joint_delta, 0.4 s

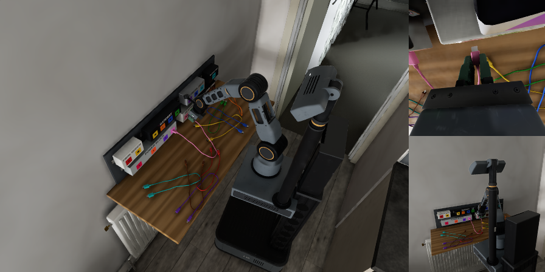R joints 14 22 114 8 20 -12, 536 -113 982, 42 -6 -91, -15 -99 0, 14. Torso joints 528. Base. Camera 35 859 2099, 26 -59 -76, -92 -40 0

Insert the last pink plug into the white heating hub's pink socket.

R496514479494506509486 B500500500
